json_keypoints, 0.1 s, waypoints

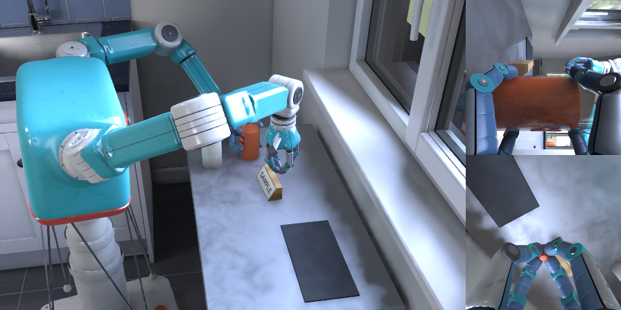R 494 -310 176, 1 0 -100, -11 99 0, 8, tips 0 -10 123, 11 0 123, 0 11 123, -11 0 123. L 523 -6 73, 11 -99 0, 71 9 70, 80, tips 0 48 123, 48 0 123, 0 -45 123, -46 0 123. Base. Camera 35 -1300 968, 26 78 -57, 94 -33 -2
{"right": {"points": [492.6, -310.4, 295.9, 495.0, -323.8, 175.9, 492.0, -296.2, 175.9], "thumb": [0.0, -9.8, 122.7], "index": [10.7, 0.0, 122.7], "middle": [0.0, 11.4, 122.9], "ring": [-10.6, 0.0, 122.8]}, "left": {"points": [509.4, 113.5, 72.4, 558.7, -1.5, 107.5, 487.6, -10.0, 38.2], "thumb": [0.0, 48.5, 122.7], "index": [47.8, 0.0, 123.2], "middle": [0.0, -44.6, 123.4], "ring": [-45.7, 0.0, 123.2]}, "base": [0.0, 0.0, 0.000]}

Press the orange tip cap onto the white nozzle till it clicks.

{"right": {"points": [499.7, -242.8, 330.9, 501.0, -252.3, 210.8, 498.6, -232.5, 210.9], "thumb": [0.0, -0.2, 117.4], "index": [-3.7, 0.0, 114.5], "middle": [0.0, -3.4, 114.0], "ring": [3.5, 0.0, 114.5]}, "left": {"points": [507.8, 114.4, 72.8, 553.7, -0.7, 102.9, 492.3, -8.6, 43.2], "thumb": [1.0, 38.4, 122.1], "index": [18.3, -10.0, 117.7], "middle": [10.0, -18.6, 117.4], "ring": [-28.7, -9.0, 121.2]}, "base": [-0.8, 0.0, 0.000]}
